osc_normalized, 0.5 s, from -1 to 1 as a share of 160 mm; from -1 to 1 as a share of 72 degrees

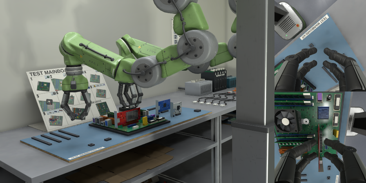R 482 40 976, -3 0 -100, -100 -4 3, 17, tips 19 -16 147, 18 17 146, -18 17 147, -18 -16 146. L 446 334 989, 0 0 -100, 62 79 0, 15, tips 18 16 147, 18 -16 147, -18 -15 147, -18 15 146. Base. Camera -551 967 1258, 72 -68 -16, -69 -72 -4

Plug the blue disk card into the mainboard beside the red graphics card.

[0.132, -0.545, 0.013, 0.001, -0.007, 0.000, 0.77, 0.000, -0.009, 0.006, 0.000, 0.003, 0.006, 0.000, 0.009, 0.006, 0.000, -0.009, 0.006, 0.000, -0.004, 0.000, 0.000, 0.000, 0.000, 0.76, 0.000, 0.000, 0.000, 0.000, 0.000, 0.000, 0.000, 0.000, 0.000, 0.000, 0.000, 0.000, 0.000, 0.000, 0.000]
